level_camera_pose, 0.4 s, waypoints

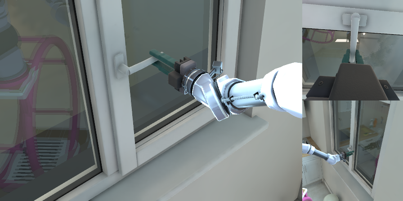R -19 581 969, -64 -2 77, 3 -100 0, 17. Camera 1999, -3 60 80, 100 5 0
R495645492436498577503400500017

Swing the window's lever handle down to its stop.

R493655492436500577525405521000
